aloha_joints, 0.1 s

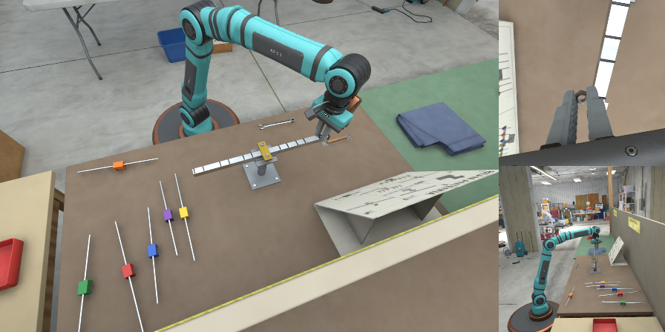R joints -22 14 73 0 93 -83, 742 273 202, 0 1 -100, -97 -26 0, 12. Camera 1066 -164 788, -46 25 -85, 44 90 3
[-0.379, 0.239, 1.281, 0.006, 1.616, -1.455, 0.11]

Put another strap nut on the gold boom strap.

[-0.291, 0.182, 1.329, 0.005, 1.627, -1.604, 0.00]
